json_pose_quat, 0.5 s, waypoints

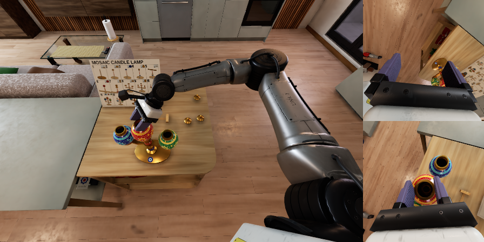R 529 -107 313, 13 70 -71, 98 -18 0, 44. L 420 310 445, 0 0 -100, 93 -36 0, 94. Base. Camera 212 -46 757, 40 -36 -84, -66 -75 0
{"right": {"position": [0.529, -0.107, 0.313], "rotation": [0.246, -0.708, -0.592, -0.295], "gripper": 0.044}, "left": {"position": [0.420, 0.310, 0.445], "rotation": [0.001, 0.825, 0.565, 0.000], "gripper": 0.094}, "base": [0.000, 0.000, 0.000]}

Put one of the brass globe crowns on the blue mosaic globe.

{"right": {"rotation": [0.246, -0.708, -0.593, -0.295], "gripper": 0.065}}
